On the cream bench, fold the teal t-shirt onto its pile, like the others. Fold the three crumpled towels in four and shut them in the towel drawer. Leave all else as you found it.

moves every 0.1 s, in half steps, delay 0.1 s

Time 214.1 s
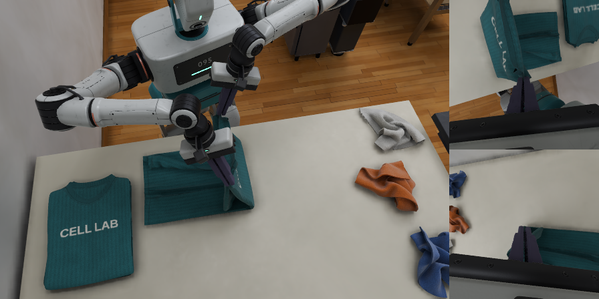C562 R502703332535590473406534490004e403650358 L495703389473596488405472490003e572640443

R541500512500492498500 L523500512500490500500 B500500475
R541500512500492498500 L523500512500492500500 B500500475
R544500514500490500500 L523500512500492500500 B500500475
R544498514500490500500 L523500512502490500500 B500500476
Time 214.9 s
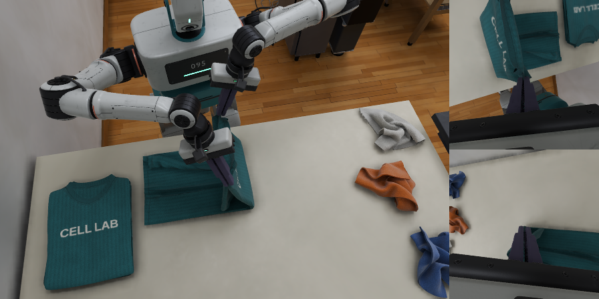C562 R501703332535590473406534490004e404649365 L494703389473595489405471491003e576641437

R541500512500492500500 L522500510500490500500 B500500476
R541500512500490498500e533496500 L522500510500490500500 B500500477
R542500514500490498500 L523500512500492500500 B500500477
R539500512500492500500 L522500510500492500500 B500500477
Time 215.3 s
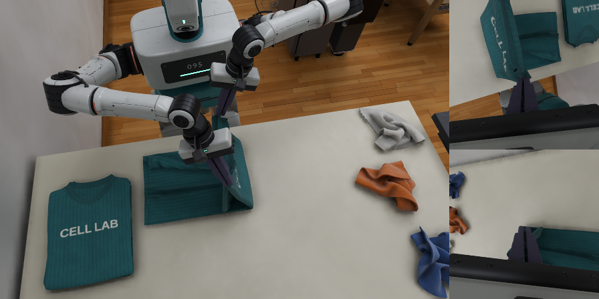C562 R501703332535590473406534491004e405649369 L494703389472595488405471491003e578642433

R539500512500492500500 L522500510500492500500 B500500477
R539500512500490498500 L522500510502492500500 B500500478
R539500512500490498500 L520500510502492498500 B500500479
R539500510500492500500 L520500510500490500500 B500500479
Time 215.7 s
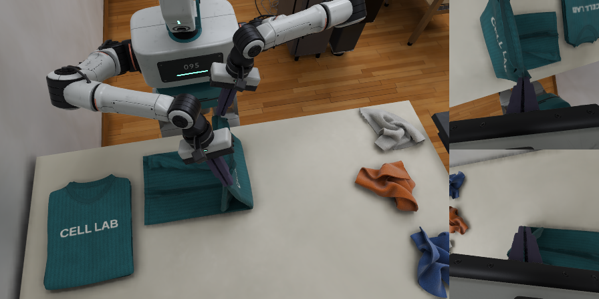C562 R501704332535590473406534491004e405650372 L494703389472596489405471491003e580643429

R537500511500492500500 L520500510500490500500 B500500479
R537500511498492498500 L520500510500492500500 B500500479
R535498511498492498500 L520500508500494500500 B500500480
R535498509500492500500 L520500508500492500500 B500500481
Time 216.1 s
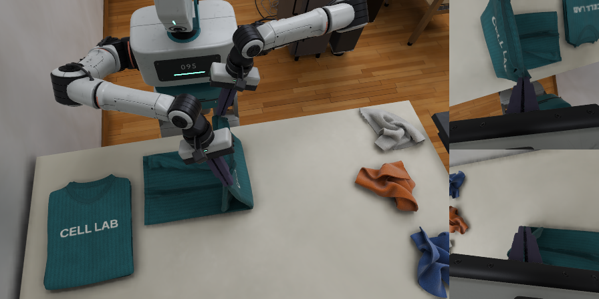C562 R501703332535589472406534491004e406650375 L494703389472595489405471491003e582645426

R537500511500492500500 L520500508500492500500 B500500481
R535500509500492500500 L518500509500494500500 B500500482
R531500510500494500500 L516500509500494500500 B500500482
R531500510500494500500 L518500507500492500500 B500500483
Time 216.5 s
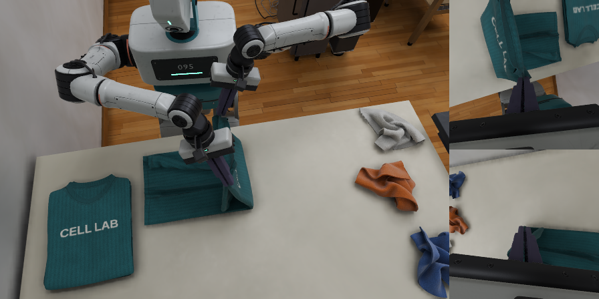C562 R501703332535590473406534490004e408651378 L494703389472595488405471491003e583647423

R531500510500494498500 L518498507500492500500 B500500484
R530500508500492498500 L516500507502494500500 B500500484
R528500509500492500500 L514500507502494500500 B500500484
R526500509500494500500 L514500507500494500500 B500500485
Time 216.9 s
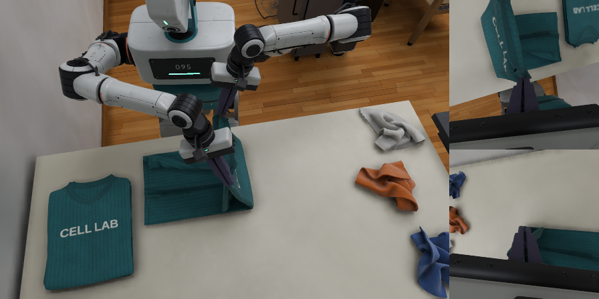C562 R501703332535590473406534490004e409652381 L495703389473595489405471490003e584649420

R528500509500494500500 L516500507500494500500e510502518 B500500486
R526498507500494500500 L516500507500494500500 B500500487
R524500507500496498500 L514500507500496500500 B500500488
R524500505500496498500 L511500506500496500500 B500500488
